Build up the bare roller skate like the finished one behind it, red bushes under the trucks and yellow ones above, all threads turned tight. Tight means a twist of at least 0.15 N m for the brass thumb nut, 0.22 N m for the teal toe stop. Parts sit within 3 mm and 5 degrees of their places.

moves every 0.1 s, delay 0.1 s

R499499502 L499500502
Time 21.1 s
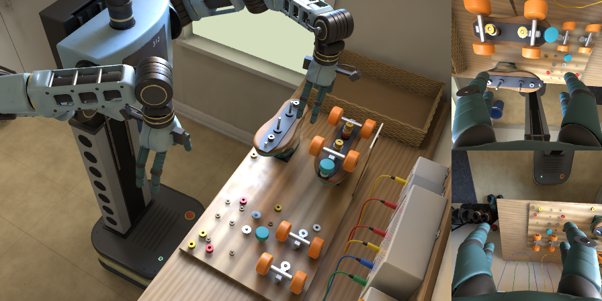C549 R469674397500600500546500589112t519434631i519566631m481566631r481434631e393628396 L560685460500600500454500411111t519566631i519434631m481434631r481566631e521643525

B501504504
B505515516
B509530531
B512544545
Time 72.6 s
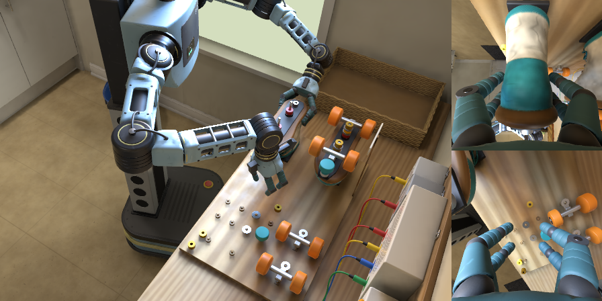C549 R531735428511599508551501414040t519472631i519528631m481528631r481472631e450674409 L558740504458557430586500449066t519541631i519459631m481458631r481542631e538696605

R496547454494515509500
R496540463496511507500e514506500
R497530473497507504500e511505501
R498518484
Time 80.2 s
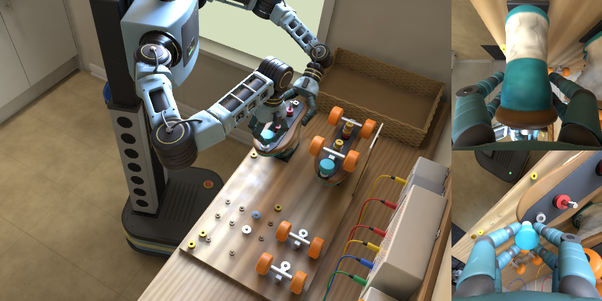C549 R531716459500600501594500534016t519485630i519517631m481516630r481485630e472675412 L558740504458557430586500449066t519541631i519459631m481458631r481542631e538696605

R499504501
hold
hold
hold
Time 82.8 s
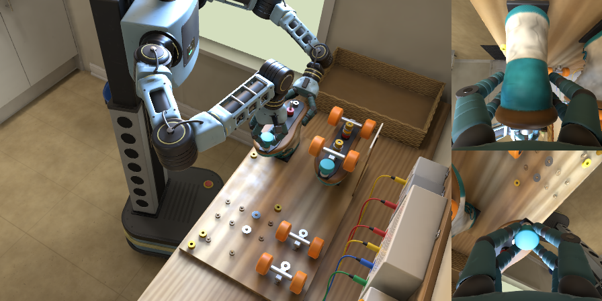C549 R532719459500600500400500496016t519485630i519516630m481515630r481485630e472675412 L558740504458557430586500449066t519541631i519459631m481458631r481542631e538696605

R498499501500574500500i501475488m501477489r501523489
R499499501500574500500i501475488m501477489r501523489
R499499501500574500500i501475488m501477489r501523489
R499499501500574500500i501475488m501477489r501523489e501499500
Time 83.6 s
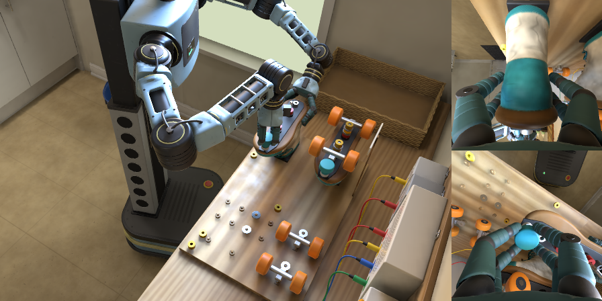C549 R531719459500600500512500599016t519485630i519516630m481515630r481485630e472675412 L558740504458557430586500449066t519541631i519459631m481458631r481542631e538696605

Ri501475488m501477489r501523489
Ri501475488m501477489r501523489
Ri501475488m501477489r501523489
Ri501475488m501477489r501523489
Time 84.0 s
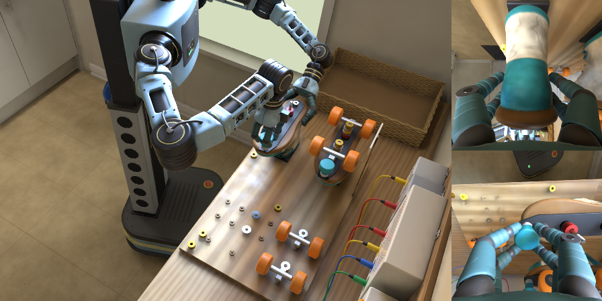C549 R531719459500600500554500584016t519485630i519516630m481515630r481485630e472675412 L558740504458557430586500449066t519541631i519459631m481458631r481542631e538696605

R499499500500500500500i501475488m502477489r501523489
Rt499507497i501487495m501488495r501512495
Rt500499500i500499500m500499500r500499500
R499499501500487500500t500498500i500502500m500502500r500498500
R499500501500463500500t500496500i500504500m500504500r500496500e501498500
R499500501500441500500t500494500i500505500m500506500r500495500
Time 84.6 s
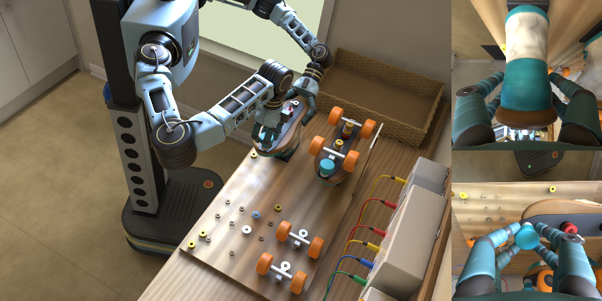C549 R531719459500600500548500588020t519483631i519519631m481518631r481482630e472675412 L558740504458557430586500449066t519541631i519459631m481458631r481542631e538696605

R499500501500429500500t499494500i500506500m500506500r500494500
R499499501500425500500i500504500r500496500
R499499501500424500500i500501500
R499499501500423500500
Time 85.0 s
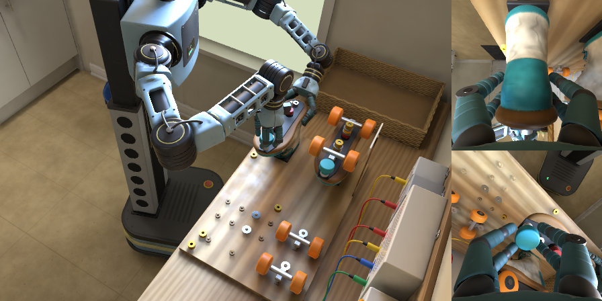C549 R531719459500600501470499595032t518476631i519524631m481523631r481477630e472675412 L558740504458557430586500449066t519541631i519459631m481458631r481542631e538696605

R499499501500423500500e503499501
R499499501500423499500
R499499501500424499500
R499499501500424499500
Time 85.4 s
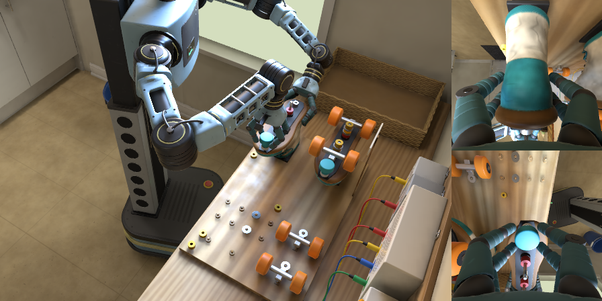C549 R531719459499600501407499536032t518476631i519524631m481524631r481476630e472675412 L558740504458557430586500449066t519541631i519459631m481458631r481542631e538696605

R499499501499424500500
R499499501500424500500
R499499501500424500500e501498500
R499500501500423500500
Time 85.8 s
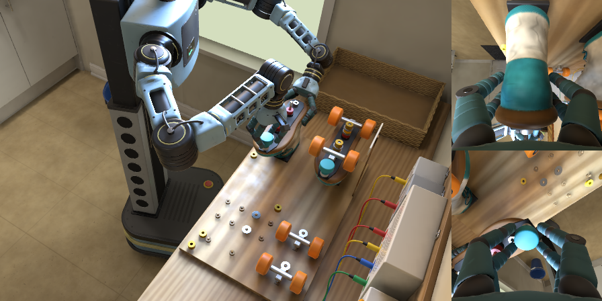C549 R531718459499600500413499450032t518476631i519524631m481524631r481476630e473676412 L558740504458557430586500449066t519541631i519459631m481458631r481542631e538696605

R499500501500423499500
R499500501500423500500
R499499501500424500500
R499499501500424500500
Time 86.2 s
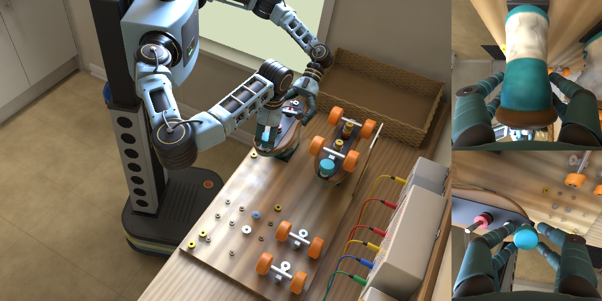C549 R531719459500600500474500403032t518476631i519524631m481524631r481476630e472675412 L558740504458557430586500449066t519541631i519459631m481458631r481542631e538696605

R499499501500424500500
R499499501500424500500e499498499
R499499501500424500500
R499499501500424500500
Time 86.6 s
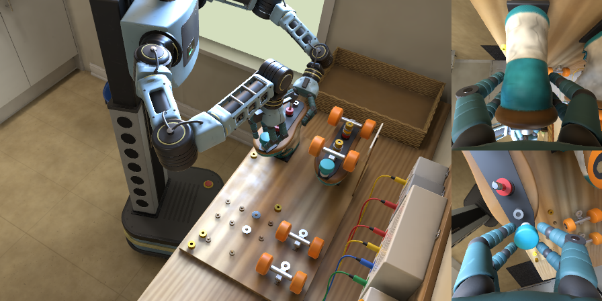C549 R531718459500600500567500426032t518476631i519524631m481524631r481476630e472676412 L558740504458557430586500449066t519541631i519459631m481458631r481542631e538696605

R499500501500423500500
R499500501500423500500
R500500501500423500500
R499499501500437500500
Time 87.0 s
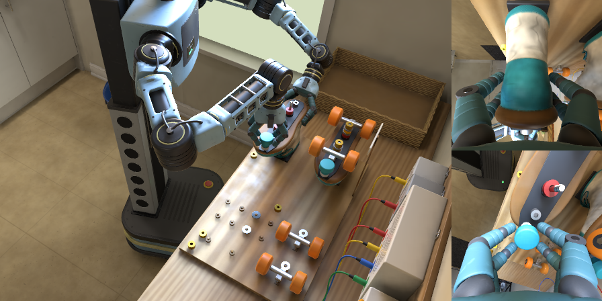C549 R531719459500600500600500507032t518476631i519524631m481524631r481476630e472675412 L558740504458557430586500449066t519541631i519459631m481458631r481542631e538696605

R499499501500461500500
hold
hold
hold
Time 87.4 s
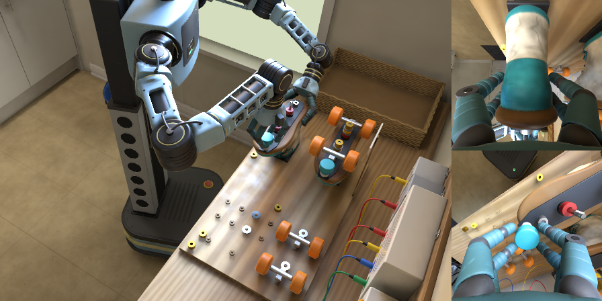C549 R531718459500600500587500549032t518476631i519524631m481524631r481476630e472676412 L558740504458557430586500449066t519541631i519459631m481458631r481542631e538696605

hold
Rt500504500i500495500m500496500r500504500
R500499501500504500500
R500499501500525500500i500495500m500496500
R499499501500549500500t500504500i500495500m500496500r500503500e501498500
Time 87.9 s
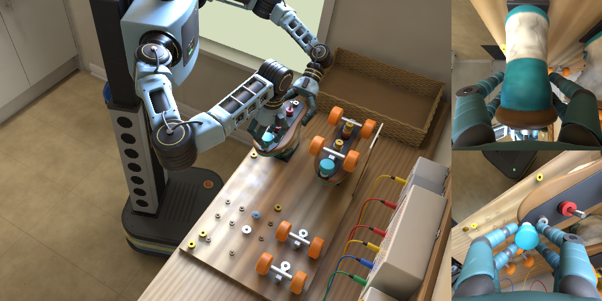C549 R531718459500600500587500549026t518479631i519521631m481521631r481479630e472676412 L558740504458557430586500449066t519541631i519459631m481458631r481542631e538696605

R499500501500567500500i500495500m500496500r500503500
R499500500500574500500t500504500i500501500m500496500r500500501
R499500500500576500500t500502499i500495498m500494498r500504499
R499500500500576500500t500508497i500485494m500485494r500515495
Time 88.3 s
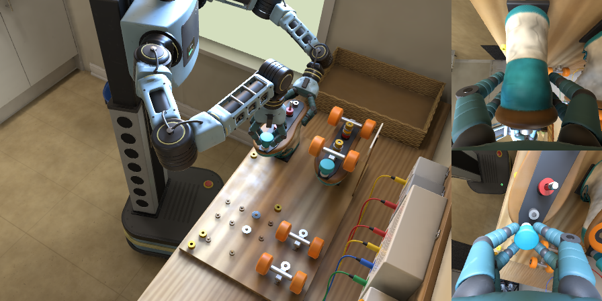C549 R532718459500600500599500486020t518482631i519517631m481519631r481481631e472675412 L558740504458557430586500449066t519541631i519459631m481458631r481542631e538696605

R499500501500576500500t500514494i500476489m500476489r500524490e501498500
R499499501500577500500t500515494i500476489m500476489r500524489
R499499501500577500500m500478490
R499499501499577500500
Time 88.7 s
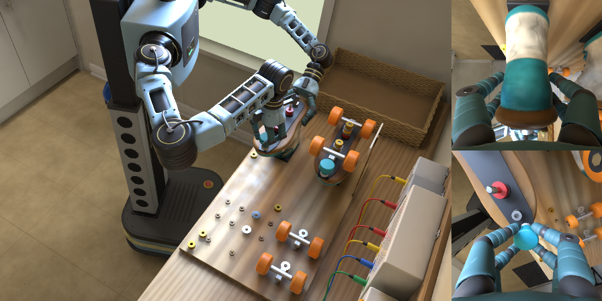C549 R532719459500600500542500409015t519484630i519514630m481516630r481483630e472675412 L558740504458557430586500449066t519541631i519459631m481458631r481542631e538696605

R499499501499576500500
R499499501499576500500
R499499501500576499500
R499499501500577499500e499498499
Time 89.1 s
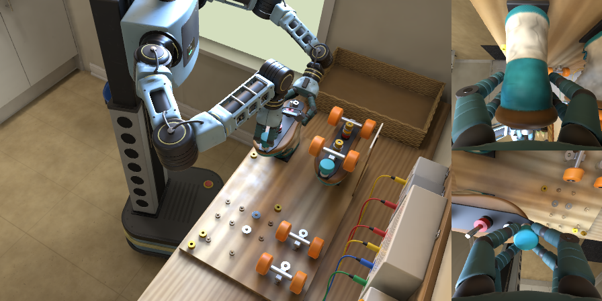C549 R532719459499600500466499406014t519484630i519514630m481516630r481483630e473676412 L558740504458557430586500449066t519541631i519459631m481458631r481542631e538696605

R499499501500577500500
R499499501500577500500
R499499501500576500500
R499499501500576500500
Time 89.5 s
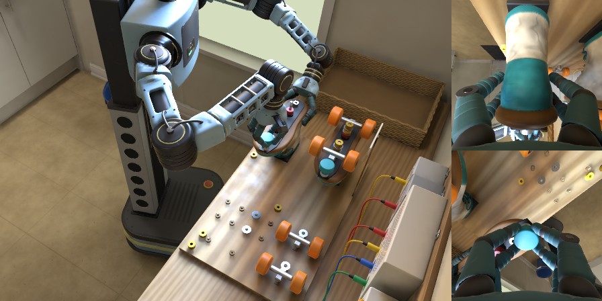C549 R532719459500600500405500468014t519484630i519514630m481516630r481483630e472675412 L558740504458557430586500449066t519541631i519459631m481458631r481542631e538697605

R499499501500576500500
R499499501500577500500e501498500
R499499501500577500500
R499499501500577500500
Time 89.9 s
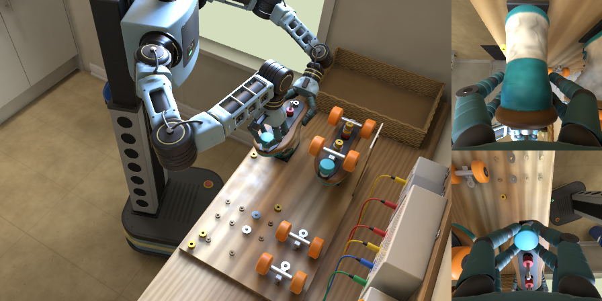C549 R532719459500600500415500553014t519484630i519514630m481516630r481483630e472675412 L558740504458557430586500449066t519541631i519459631m481458631r481542631e538697605

R499499501500576501500
R499499501500576501500
R499499501500576500500
R499499501500573500500e501497500
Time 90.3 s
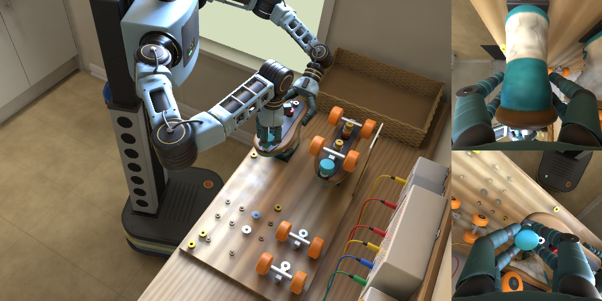C549 R532719459500600500500500600014t519484630i519514630m481516630r481483630e472675412 L558740504458557430586500449066t519541631i519459631m481458631r481542631e538696605

R499499500500552500500
R499499500500528500500
hold
hold
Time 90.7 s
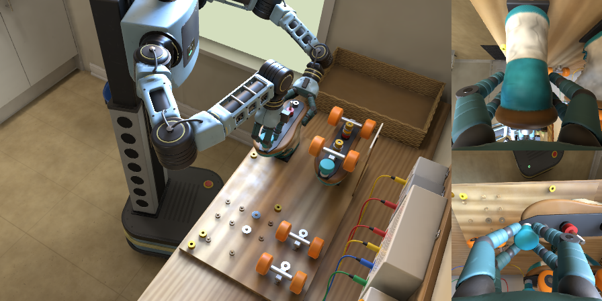C549 R532719459500600500554500584014t519484630i519515630m481516630r481483630e472674412 L558740504458557430586500449066t519541631i519459631m481458631r481542631e538697605

hold
Rt500509496i500483493m500484493r500518492
R499499501500495500500t500503499i500494498m500494498r500506498
R499499501500475500500t500499500i500501500m500501500r500499500
R499499501500452500500t500497500i500503500m500503500r500497500
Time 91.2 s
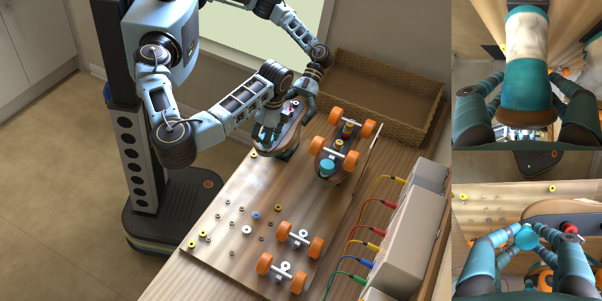C549 R532719459500600500552500586016t519484630i519516631m481516630r481482630e472674411 L558740504458557430586500449066t519541631i519459631m481458631r481542631e538697605

R499499501500433500500t500496500i500503500m500504500r500496500
R499500501500426500500
R499500501500424500500r500499500
R499500501500424500500
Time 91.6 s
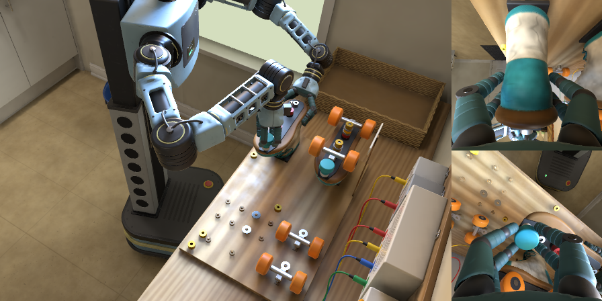C549 R532719459500600501491499600023t519480630i519519631m481520630r481479630e472675412 L558740504458557430586500449066t519541631i519459631m481458631r481542631e538697605

R499499501500423500500
R499499501500423500500e500498499
R499499501500423499500
R499499501500424499500
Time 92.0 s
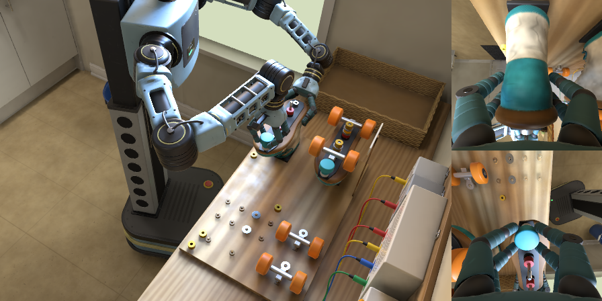C549 R532719459499600501417499555024t519479630i519520631m481521630r481478630e472675412 L558740504458557430586500449066t519541631i519459631m481458631r481542631e538697605

R499499501500424499500
R499499501499424500500
R499499501499424500500i500502500m500501500
R499500501500424500500
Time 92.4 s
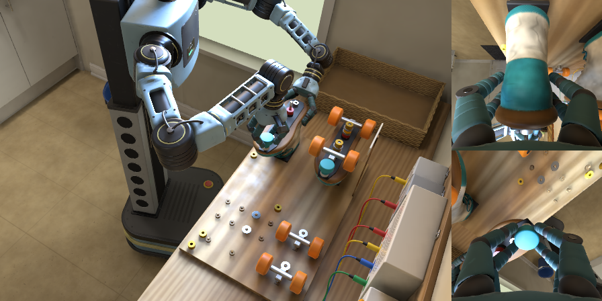C549 R532719459500600500408500460024t519479630i519519631m481521630r481478630e472675412 L558740504458557430586500449066t519541631i519459631m481458631r481542631e538697605

R499500501500424500500t500499500i500502500r500499500e499498499
R499500501500423500500t500498501i500502500m500501500
R499499501500423500500i500502500m500502500
R499499501500423500500r500499500
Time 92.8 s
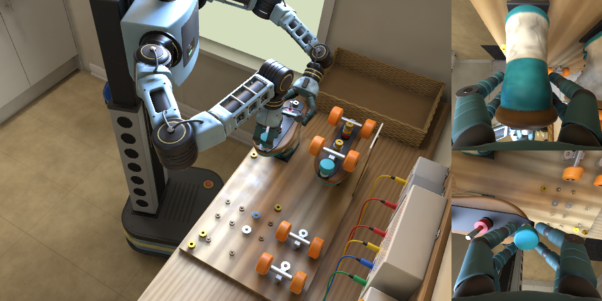C549 R532719459500600499474499403028t519478630i519522631m481522630r481478630e473675412 L558740504458557430586500449066t519541631i519459631m481458631r481542631e538696605

R499499501500424500500t500499500
R499499501500424500500
R499499501500424500500
R499499501500424500500
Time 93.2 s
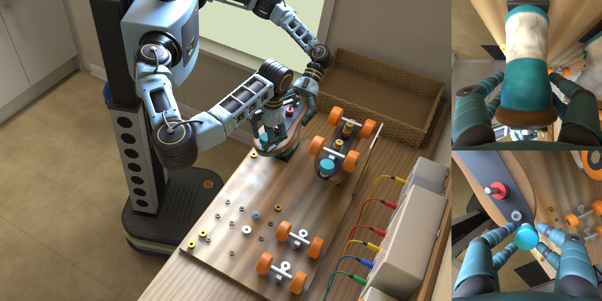C549 R532719459500600499550499413030t519477631i519523631m481523631r481477631e472675412 L558740504458557430586500449066t519541631i519459631m481458631r481542631e538696605

R499500500500424500500e500498500
R499500500500424500500
R499500501500423500500
R499499501500427500500
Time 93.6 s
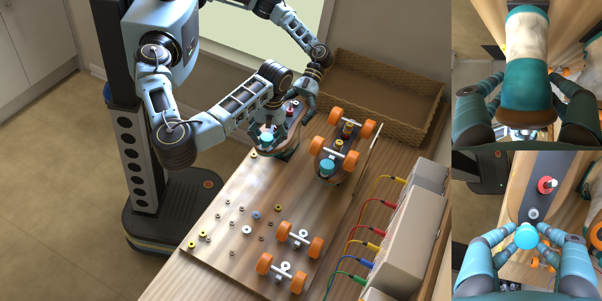C549 R532719459501600500600499495030t519477631i519523631m481523631r481477631e472675412 L558740504458557430586500449066t519541631i519459631m481458631r481542631e538696605

R499499501500448500500
hold
R499499501500491500500
hold
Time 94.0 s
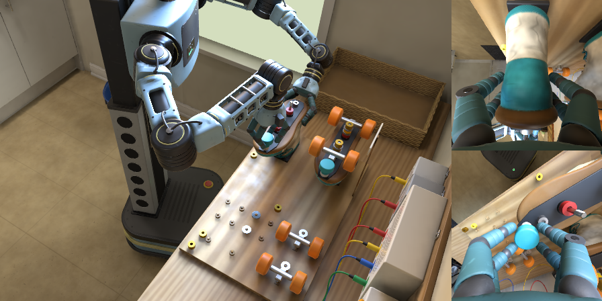C549 R532719459501600500587499549030t519477631i519523631m481523631r481477631e472676411 L558740504458557430586500449066t519541631i519459631m481458631r481542631e538696605

hold
hold
Rt500504500i500496500m500496500r500504500
R499500501500505500500
R499500501500525500500t500504500i500496500
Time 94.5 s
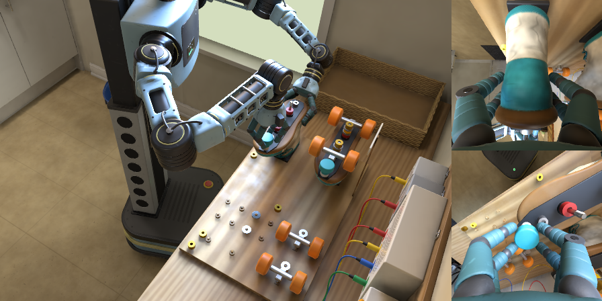C549 R532719459501600500587499550027t519479631i519521631m481522630r481479631e472676412 L558740504458557430586500449066t519541631i519459631m481458631r481542631e538696605

R499500501500549500500t500504500i500496500m500496500r500504500
R499499501500567500500t500504501i500499501
R499499501500574500500t499504500i500501500m500496500r500499500e501499500
R499499501500576500500t499502499i500495498m500496499r500504499
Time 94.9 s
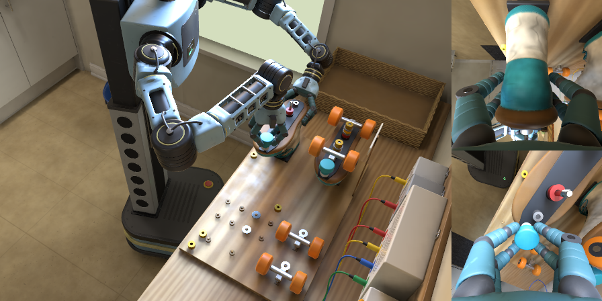C549 R531719459500600500600500497020t519482631i519519631m481519631r481482631e472676412 L558740504458557430586500449066t519541631i519459631m481458631r481542631e538696605

R499500501500576500500t500508496i500484494m500486495r500514495
R499500501500576500500t500514493i500476489m500478490r500523490
R499499501500577500500t500516493i500476489m500476489r500524489
R499499501500577500500e501499500
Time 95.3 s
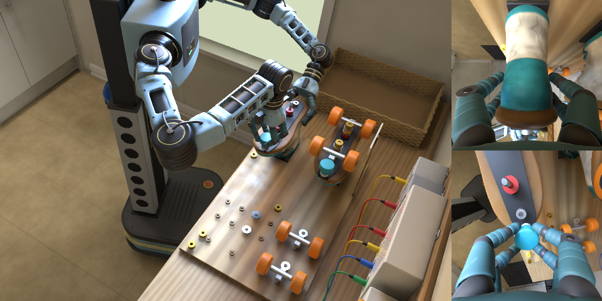C549 R532719459500600500570500428016t519484630i519516630m481517630r481484630e472676412 L558740504458557430586500449066t519541631i519459631m481458631r481542631e538696605

R499499500500577500500t500514494
R499499500500576500500
R499499501500576500500
R499499501499576500500
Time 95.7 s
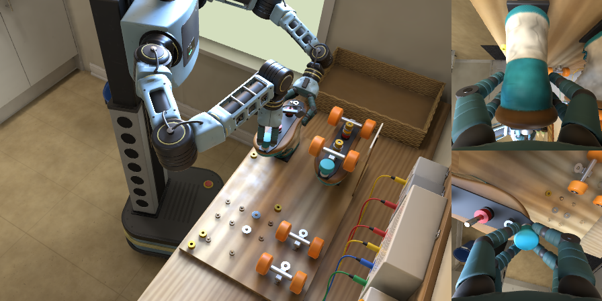C549 R532719459500600500487500401015t519484630i519515630m481516630r481484630e472676412 L558740504458557430586500449066t519541631i519459631m481458631r481542631e538696605

R499499501499577500500e502497500
R499499501500577500500
R499499501500577500500
R499499501500576500500
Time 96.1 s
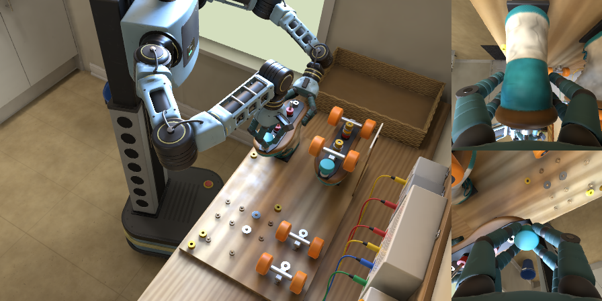C549 R531719459500600500409500458014t520485629i519515630m481516630r481484630e472675412 L558740504458557430586500449066t519541631i519459631m481458631r481542631e538696605

R499499501499576500500
R499499501499576500500
R499499501500577500500
R499499501500577500500
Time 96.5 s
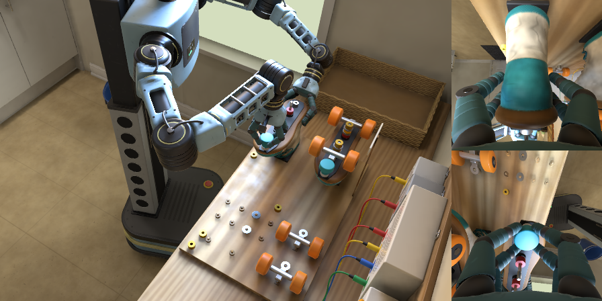C549 R532719459500600500410500544014t520485629i519515630m481516630r481484630e472675412 L558740504458557430586500449066t519541631i519459631m481458631r481542631e538697605

R499499501500577500500e501496500
R499499501500576500500
R499499501500576500500
R499499501500576500500
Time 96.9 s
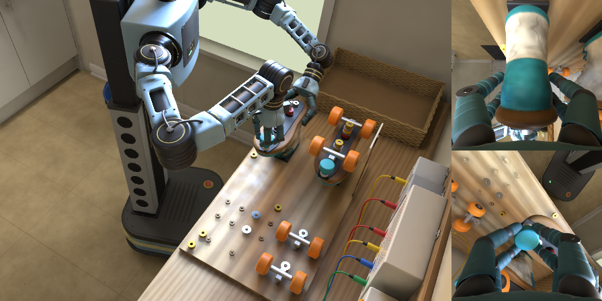C549 R532719459500600500467500594014t520485629i519515630m481516630r481484630e472675411 L558740504458557430586500449066t519541631i519459631m481458631r481542631e538697605

R499499500500573500500
R499499500500552500500
R499499501500528500500
R499499501
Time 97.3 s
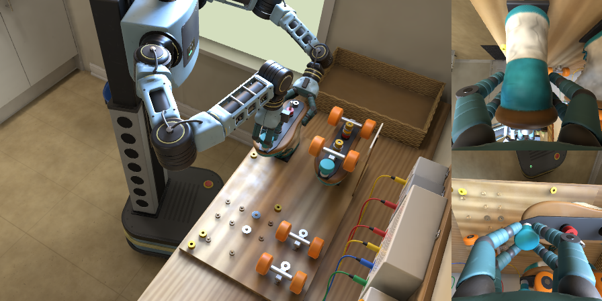C549 R532719459500600500551500586014t520485629i519515630m481516630r481484630e472675411 L558740504458557430586500449066t519541631i519459631m481458631r481542631e538697605

hold
hold
Rm500478490r500522490
R499499501500495500500t499508497i500484493m500485493r500516493
R499499501500475500500t499499500i500498499m500497499r500503499
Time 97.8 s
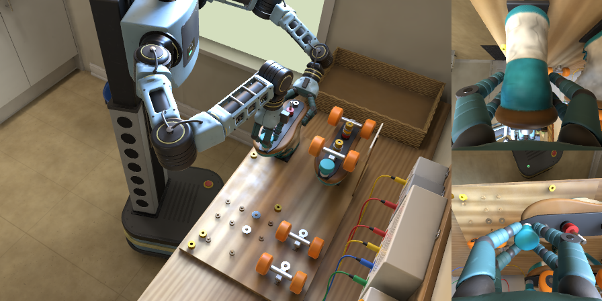C549 R532719459500600500554500584014t520485629i519515630m481516630r481484630e472675411 L558740504458557430586500449066t519541631i519459631m481458631r481542631e538697605

R499499501500452500500t499492502i500507501m500506501r500494501
R499499501500433500500t499491502i500508501m500508501r500493501
R499499501500426500500t499492501i500508501m500508501r500493501
R499500501500424500500t500497500i500504500e501499500
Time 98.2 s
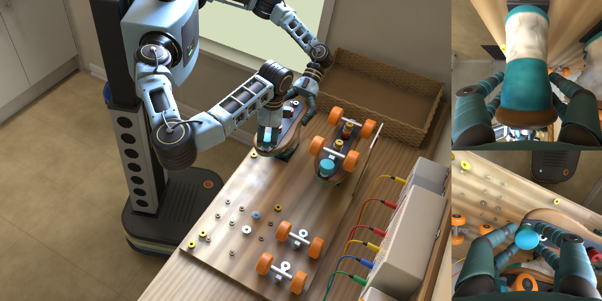C549 R532719459500600501513499599026t519479631i519520631m481520631r481480631e472675412 L558740504458557430586500449066t519541631i519459631m481458631r481542631e538697605

R499500501500424500500i500501500m500501500r500498500
R499499501499424500500t500501500
R499499501499423500500r500501500
R499499501500423500500
